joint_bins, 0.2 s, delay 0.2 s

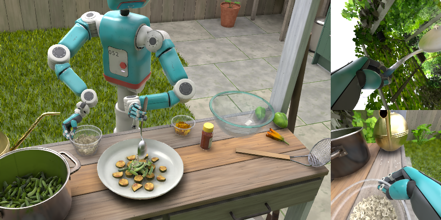R joints 77 9 -114 84 -164 73 8, 432 19 64, 64 52 -56, 52 -83 -17, 0, tips 10 27 81, 14 33 83, 2 32 82, -9 29 80, -18 30 72. L joints 24 50 -53 115 -66 -92 24, 352 273 190, 28 95 11, -82 30 -48, 0, tips 8 -31 78, 13 -25 74, 3 -22 51, -7 -26 68, -13 -25 36. Torso joints 462. Camera 1240 726 919, -76 -33 -57, -43 90 6

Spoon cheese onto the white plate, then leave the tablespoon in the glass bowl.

128 128 128 128 128 128 128 0 128 128 128 128 128 128 128 128 128 128 128 128 128 128 128 129 125 139 146 147 123 125 0 128 128 128 128 128 128 128 128 128 128 128 128 128 128 128 128
